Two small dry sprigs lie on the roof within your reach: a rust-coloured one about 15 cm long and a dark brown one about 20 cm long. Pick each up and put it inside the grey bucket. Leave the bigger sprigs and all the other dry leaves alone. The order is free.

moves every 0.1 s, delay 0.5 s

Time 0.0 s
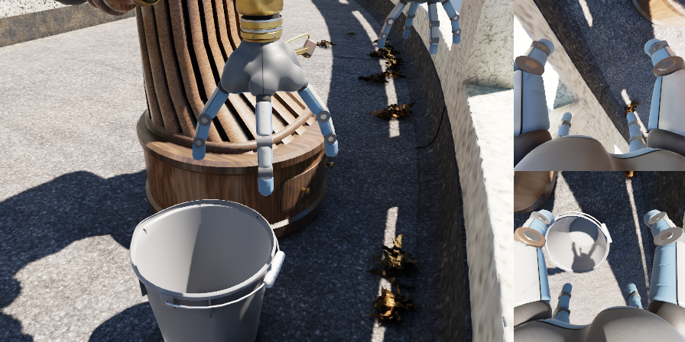C531 R503583402503600498500498400195t500390679i609500679m500609679r391500679e413522459 L619578561505600495400505498196t500610679i610500679m500390679r390500679e567509657

hold
R505504504500502498500t500505500i495500500m500495500r505500500
R514511510501504496500
R524518517502506494500t500504500i496500500m500496500r504500500 L499499500
R531523523503508491500t500503500i496500500m500496500r504500500e510509516
R536527526503509490500t500503500i496500500m500496500r504500500e509508517
R536528526504509490500t500503500m500496500r504500500e510508517
R537528526504509489500i501500500m500501500r499500500e511508516
R537528526504509489500t500506502i489500502m500489502r511500502e510507515
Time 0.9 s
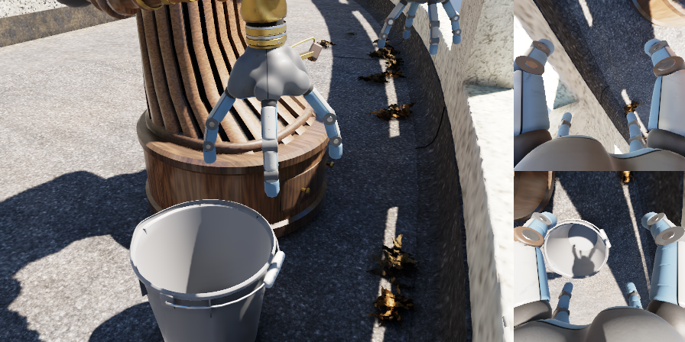C531 R507586405507600499496499400190t500395679i605500679m500605679r395500679e414524461 L619578561505600495400505498196t500610679i610500679m500390679r390500679e567509657

R536527526505509490500t500501500i499500500m500499500r501500500e511507513
R536527525505509490500t500505501i491500502m500491502r509500502e512507511
R536528525505508491500t500514501i480500502m500480502r520500502e513506510
R536528525505507491500t500498499i504500499m500504499r496500499e515506508
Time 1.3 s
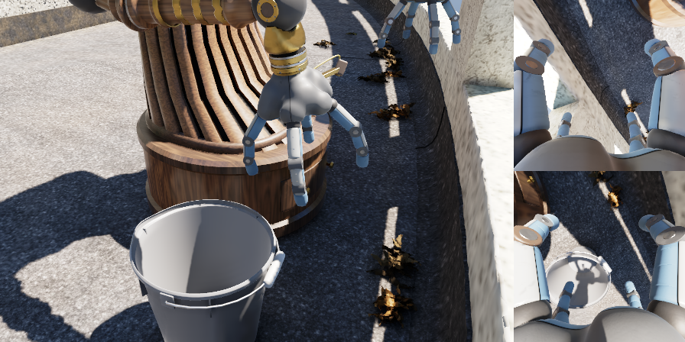C531 R524599416521598502482506402181t500399679i600500679m500600679r400500679e419528468 L619578561505600495400505498196t500610679i610500679m500390679r390500679e567509657

R535528525505507491500e516507507
R535528524505507492500m500515497r485500497e518507506
R535527524505506492500i506500498
R535527523505506493500
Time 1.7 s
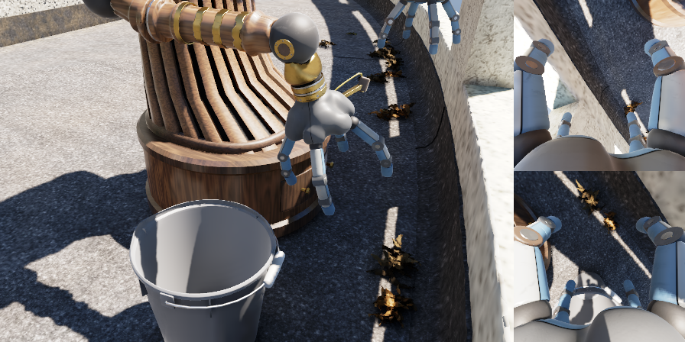C531 R541611428536593505470516406170t500404680i594500681m500594681r406500681e425531474 L619578561505600495400505498196t500610679i610500679m500390679r390500679e567509657

R534528522505506493500
R535527522504505494500
R534527521504504495500
R534527521504503495500
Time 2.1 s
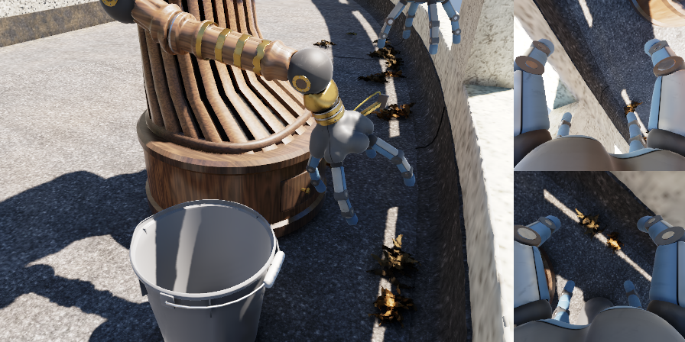C531 R557624439547588508463528411178t500401679i599500680m500598679r402500679e433535477 L619577561505600495400505498196t500610679i610500679m500390679r390500679e567509657

R529524518503503496500
R523518514502502497500
R513510508
R504504503
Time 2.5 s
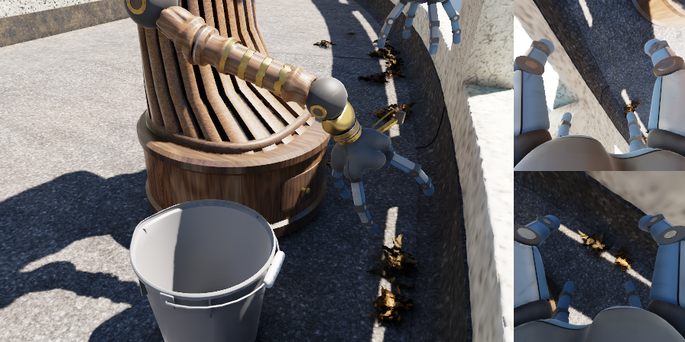C531 R574636449556583510459538417180t500400679i600500679m500600679r400500679e444538480 L619578561505600495400505498196t500610679i610500679m500390679r390500679e567509657

hold
R500499500
hold
hold
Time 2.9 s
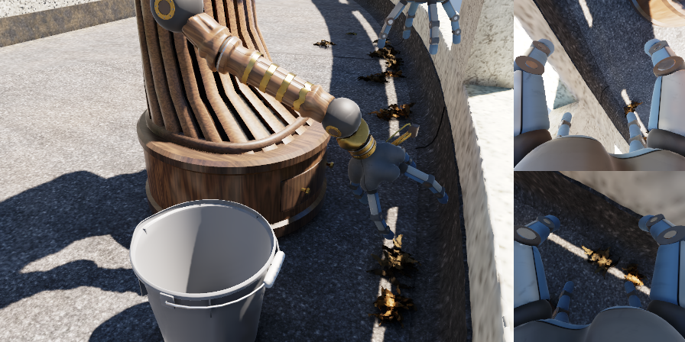C531 R586645456560579511458543420180t500400679i600500679m500600679r400500679e457540480 L619578561505600495400505498196t500610679i610500679m500390679r390500679e567509657

R500500500 L500500500
R499504500e499505498 L500504500e500505500
R499512500e499513498 L499512500e500513500
R499520500500501500500e500519499 L499519500e500519500
R500524500e503521500 L499524500e499521499
R500523500e503520500 L499523500e499521499
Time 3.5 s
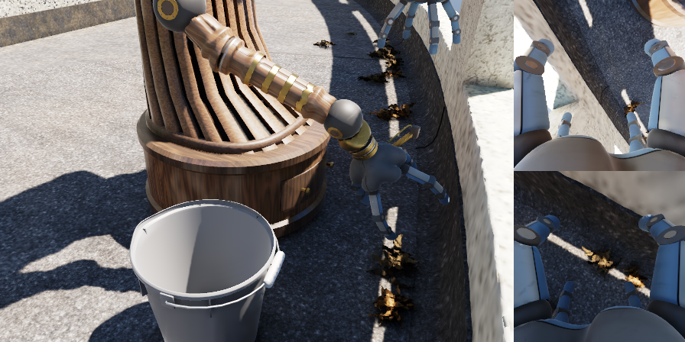C531 R586646456560579511458543420180t500400679i600500679m500600679r400500679e459540481 L619578561505600495400505498196t500610679i610500679m500390679r390500679e566509657

R500521500e502520500 L499520500e500520500
R500519500e501520500 L500518500e500520500
R500518500e500520500 L500518500e500520500
R499518500e500520500 L499518500e500520500
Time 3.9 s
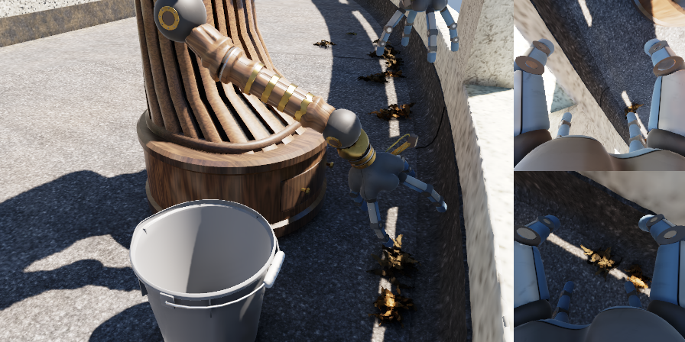C531 R586653456560579511457543421180t500400679i600500679m500600679r400500679e459545480 L619585561505600495400505498196t500610679i610500679m500390679r390500679e566514657

R499515500e498520500 L499515499e501519500
R500508500e497515500 L499507499e502514500
hold
hold
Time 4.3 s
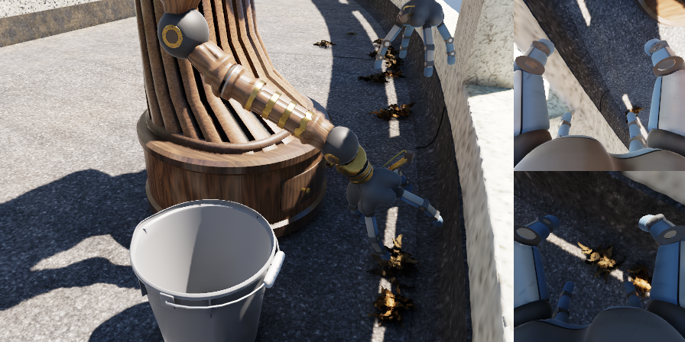C531 R587663456560579511457543420180t500400679i600500679m500600679r400500679e460554480 L619594561505600495400505498196t500610679i610500679m500390679r390500679e566523657

L500500500
hold
Rt500503500i499500500m500499500r501500500
R504505499t500508500i493500500m500494500r506500500
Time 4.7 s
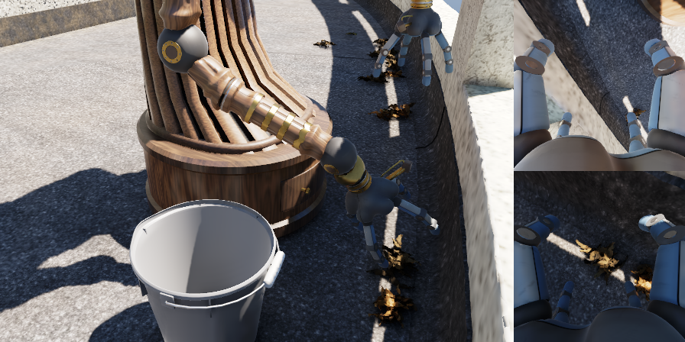C531 R586668456560579511457543420180t500400679i600500679m500600679r400500679e459562480 L619600561505600495400505498196t500610679i610500679m500390679r390500679e566531657

R510513499t500513500i488500500m500488500r512500500
R510522500t500510500i488500500m500489500r512500500
R507530502t500506500i488500500m500488500r512500500
R504532500500500500500t500503500i488500500m500488500r512500500
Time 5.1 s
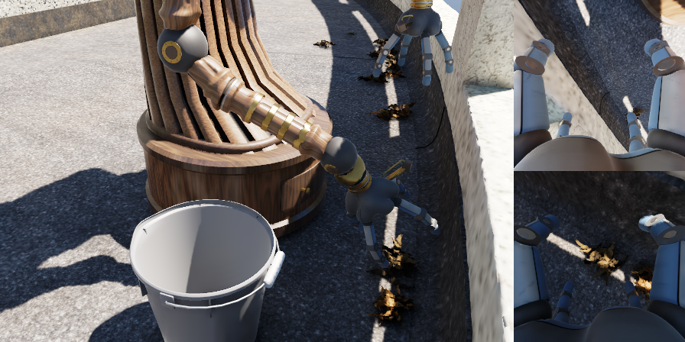C531 R586668456560579511457543420180t500400679i600500679m500600679r400500679e459562480 L619600561505600495400505498196t500610679i610500679m500390679r390500679e567531657

R503530498t500504500i488500500m500488500r512500500
R503521497500500500500t500506500i488500500m500488500r512500500
R503510497t500508500i488500500m500488500r512500500
R501504498t500509500i488500500m500488500r512500500
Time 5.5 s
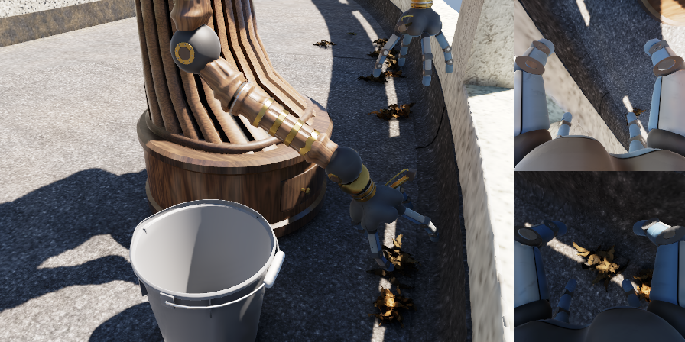C531 R590676456560579511458543420156t500413679i588500679m500588679r412500679e466562480 L619600561505600495400505498196t500610679i610500679m500390679r390500679e567531657

R498503498t500509500i488500500m500488500r512500500
R496503499t500509500i488500500m500488500r512500500
R496503500t500511500i488500500m500488500r512500500
R497503499t500512500i488500500m500488500r512500500
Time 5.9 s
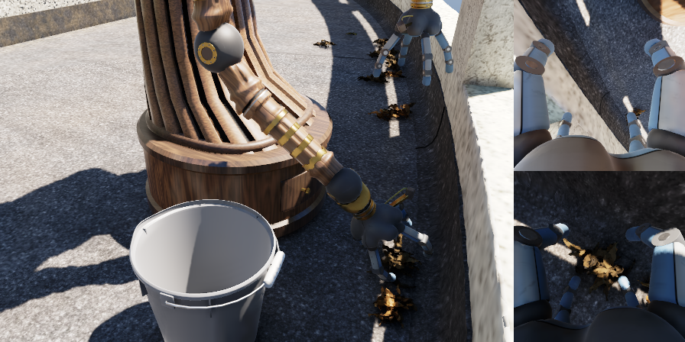C531 R592687456561579511458544420136t500418679i573500679m500574679r426500679e478562480 L619600561505600495400505498196t500610679i610500679m500390679r390500679e567531657

R497503499t500512500i488500500m500488500r512500500
R497503499t500512500i488500500m500488500r512500500
R497504499t500512500i488500500m500487500r513500500
R497503500t500512500i488500500m500487500r513500500
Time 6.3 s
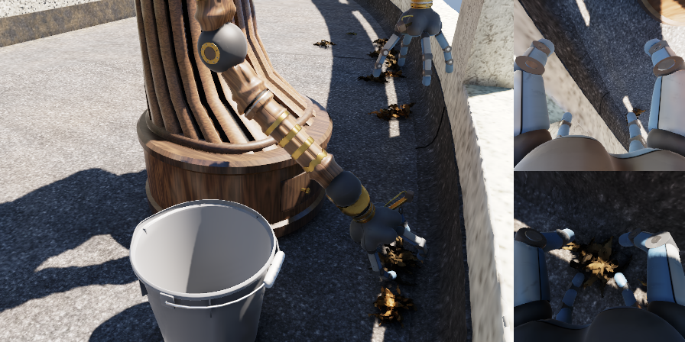C531 R591688455561579511458544420110t500430679i559500679m500560679r441500679e480561480 L619600561505600495400505498196t500610679i610500679m500390679r390500679e566531657

Rt500512500i488500500m500487500r513500500
Rt500500499i499500500m500486500r501500500
R500499500t500499499i501500499m500485499
R500499500t500506498i493501497m500495497r509499496
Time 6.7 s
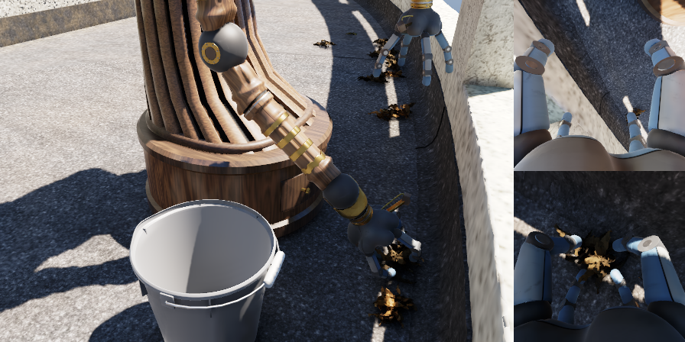C531 R590690455561579511458544420080t500446679i545500679m500545679r455500679e481561480 L619600561505600495400505498196t500610679i610500679m500390679r390500679e566531657

R500498500t500511498i487501496m500495496r514499495
R500497500i486500496m500502498r514498496
Rm500501500
R499497500i494501498m500497499r506500498
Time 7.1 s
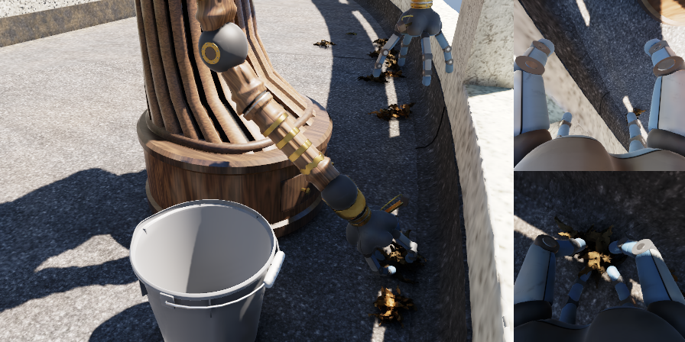C531 R589690455561579511458543420065t500451679i539499680m500535681r460500681e481561480 L619600561505600495400505498196t500610679i610500679m500390679r390500679e566531657

R499495500m500496498
R500493501m500497499r507500498
R500491501
R498486501t500501500r506500498
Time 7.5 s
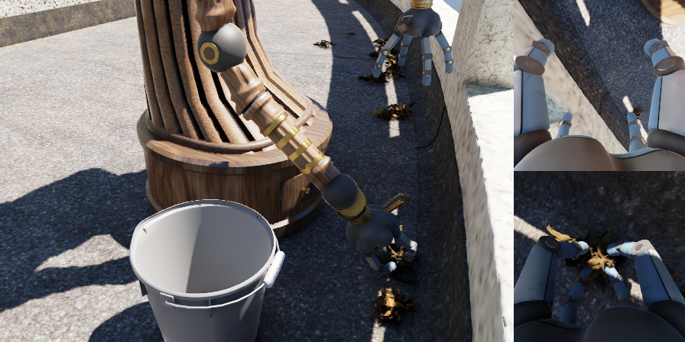C531 R589690455560579511458543420050t500460678i533499678m500529678r468500678e480561480 L619600561505600495400505498196t500610679i610500679m500390679r390500679e566531657

R496480501
R496473501
R496469502
R496469503r505499498
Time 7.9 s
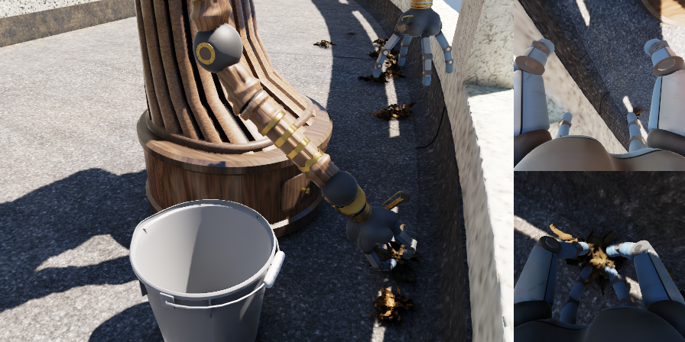C531 R589687455560579511458543420047t500460677i532500678m500527677r470500678e478562480 L619600561505600495400505498196t500610679i610500679m500390679r390500679e566531657

R497473502
R498482501
Ri496500499
Rr505500498
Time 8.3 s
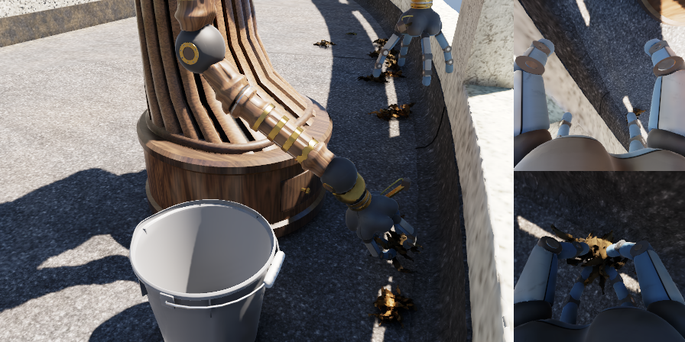C531 R587678455560579511458543420047t500461678i531500678m500527677r470500678e468562480 L619600561505600495400505498196t500610679i610500679m500390679r390500679e566531657

hold
R500499500
R494493498500501500500
R486484495500502500500i496499499
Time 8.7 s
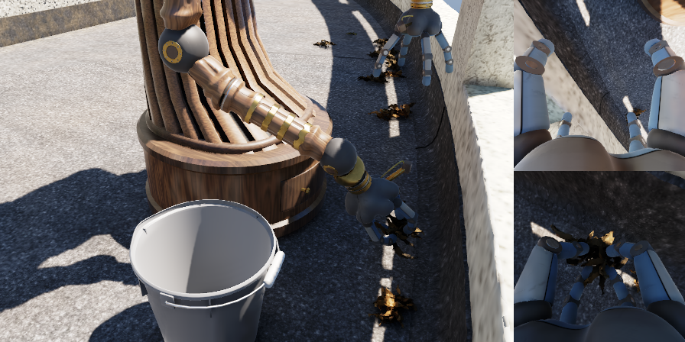C531 R586668456560579511458543420047t500461678i531500678m500527677r470500678e459562481 L619600561505600495400505498196t500610679i610500679m500390679r390500679e566531657

R477475492500504500500e466496497
R470468489500506500500m499499499
R467464488500507499500i497501498
R466462488500507499500
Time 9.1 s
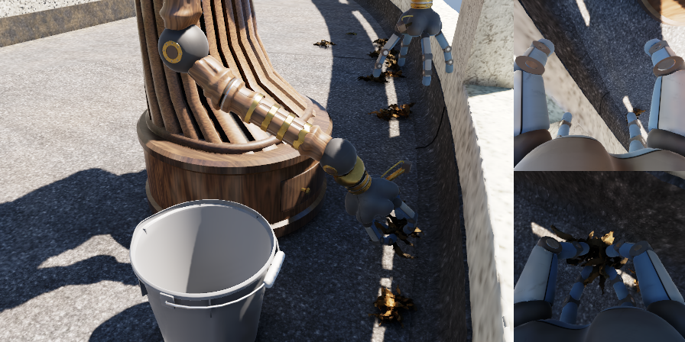C531 R586668456560579511458543421047t500461678i531500678m500527677r470500678e459562481 L619600561505600495400505498196t500610679i610500679m500390679r390500679e567531657

R466463487501507500500t500501500
R466463487501507500500i498500499
R465464487500507500500e463485508
R465464487500507499500
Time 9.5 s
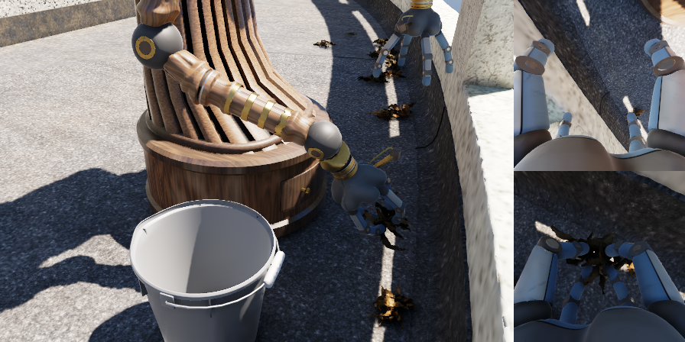C531 R575656452561579506452543424046t500461678i530499678m500527677r470500678e445560480 L619600561505600495400505498196t500610679i610500679m500390679r390500679e566531657

R465464486500508499500
R464465485500508500500
R463466485500508500500e470482514
R463468485500509500500e471481515
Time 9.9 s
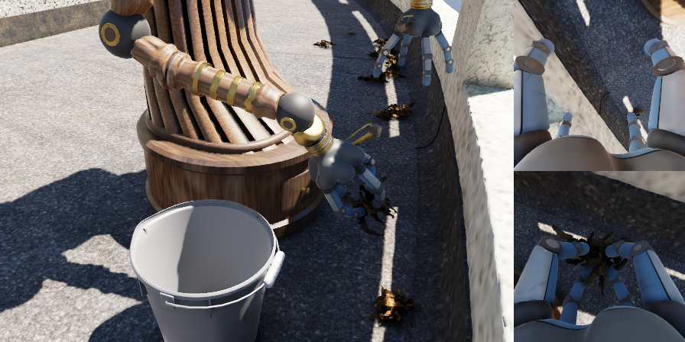C531 R560639446561579500443543430046t500461678i530499677m500527676r470500678e427555484 L619600561505600495400505498196t500610679i610500679m500390679r390500679e566531657

R462469484500510500500e474481518
R461470482501511500500e477481521
R461475481501512500500e481482523
R461482480500514501500e486484525
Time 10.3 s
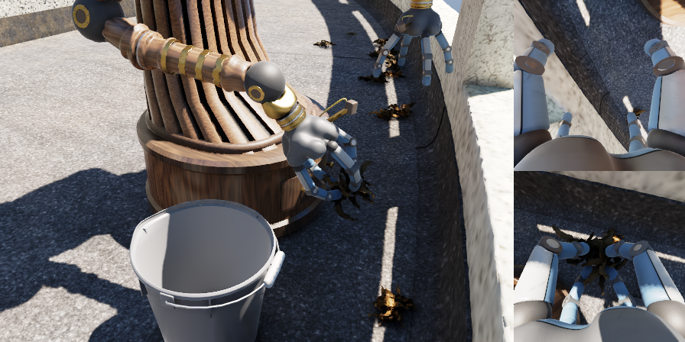C531 R544623440561579492436543437046t500461678i530499677m500527676r471500678e412547490 L619600561505600495400505498196t500610679i610500679m500390679r390500679e567531657

R463489480500515501500
R465495480500515501500i498501500
R464499479502514503500
R461499477504513505500e503499512
